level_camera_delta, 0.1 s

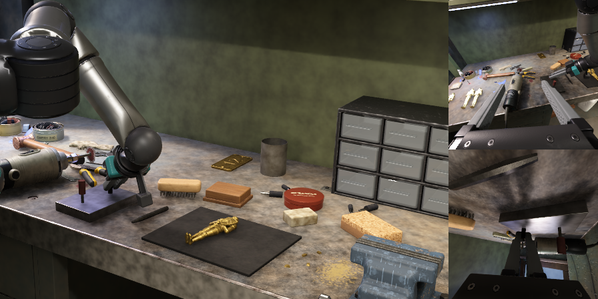R -225 490 1283, -38 60 70, -88 0 -48, 9. L -505 297 1194, 58 36 73, 78 3 -63, 80. Camera 1383, 1 30 95, 100 -3 0

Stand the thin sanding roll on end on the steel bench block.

R500503500499500500491 L500500501
